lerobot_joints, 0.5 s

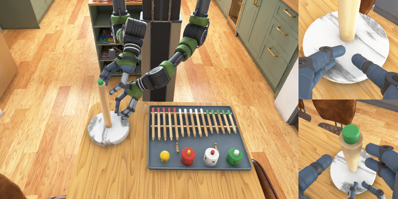R joints -18 5 120 -22 -71 142, 584 -204 1199, 40 -60 -69, -83 -56 1, 48, tips 0 -32 145, 12 33 147, -12 32 147. L joints -32 8 79 60 -58 37, 538 -185 1009, 62 -54 -57, -67 -74 -3, 16, tips 0 14 145, 12 -13 147, -12 -27 152. Torso joints 816. Base. Camera 1237 -34 1762, -72 -2 -69, -3 100 0
{"right_j1.pos": -17.8, "right_j2.pos": 4.7, "right_j3.pos": 120.4, "right_j4.pos": -22.0, "right_j5.pos": -71.0, "right_j6.pos": 142.0, "right_grip.pos": 38, "right_thumb_x.pos": 0.0, "right_thumb_y.pos": -32.4, "right_thumb_z.pos": 144.8, "right_index_x.pos": 11.5, "right_index_y.pos": 33.1, "right_index_z.pos": 147.5, "right_middle_x.pos": -11.5, "right_middle_y.pos": 31.8, "right_middle_z.pos": 146.8, "left_j1.pos": -32.4, "left_j2.pos": 8.4, "left_j3.pos": 78.9, "left_j4.pos": 59.5, "left_j5.pos": -57.8, "left_j6.pos": 37.5, "left_grip.pos": 13, "left_thumb_x.pos": 0.0, "left_thumb_y.pos": 13.6, "left_thumb_z.pos": 145.3, "left_index_x.pos": 11.5, "left_index_y.pos": -12.6, "left_index_z.pos": 146.8, "left_middle_x.pos": -11.5, "left_middle_y.pos": -26.9, "left_middle_z.pos": 152.0, "t1.pos": 815.7, "forward.pos": 0.0, "left.pos": 0.0, "turn_left.pos": 0.0}

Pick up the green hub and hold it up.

{"right_j1.pos": -17.8, "right_j2.pos": 20.1, "right_j3.pos": 100.1, "right_j4.pos": 0.3, "right_j5.pos": -84.2, "right_j6.pos": 136.9, "right_grip.pos": 53, "right_thumb_x.pos": 0.0, "right_thumb_y.pos": -42.3, "right_thumb_z.pos": 145.1, "right_index_x.pos": 11.5, "right_index_y.pos": 41.7, "right_index_z.pos": 147.0, "right_middle_x.pos": -11.5, "right_middle_y.pos": 41.0, "right_middle_z.pos": 146.4, "left_j1.pos": -30.2, "left_j2.pos": 5.3, "left_j3.pos": 90.6, "left_j4.pos": 37.6, "left_j5.pos": -74.5, "left_j6.pos": 14.1, "left_grip.pos": 40, "left_thumb_x.pos": 0.0, "left_thumb_y.pos": 34.4, "left_thumb_z.pos": 145.3, "left_index_x.pos": 11.5, "left_index_y.pos": -32.6, "left_index_z.pos": 146.8, "left_middle_x.pos": -11.5, "left_middle_y.pos": -34.0, "left_middle_z.pos": 147.3, "t1.pos": 816.3, "forward.pos": 0.0, "left.pos": 0.1, "turn_left.pos": 0.0}
